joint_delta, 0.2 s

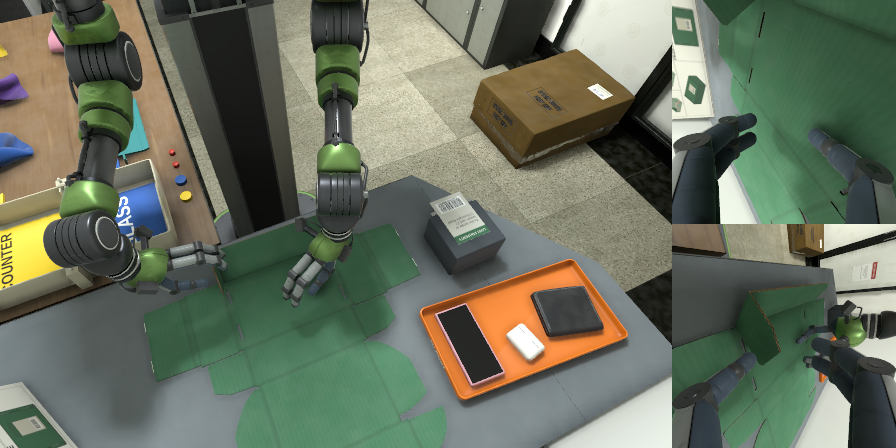R joints 12 -2 91 12 -91 -102, 435 -161 102, 0 79 -61, 0 61 79, 60, tips 0 -39 146, 12 38 146, -12 38 146. L joints -19 4 76 3 -76 -43, 508 -3 41, 35 -61 -71, -33 62 -71, 56, tips 0 35 145, 12 -38 147, -12 -38 147. Torso joints 823. Base. Camera 861 -61 821, -52 18 -84, 34 94 0

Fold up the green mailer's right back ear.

R539530445528542582501t500500500i500500500m500500500 L500499477506515498537t500537497i500500500m500500500 T499 B500500500
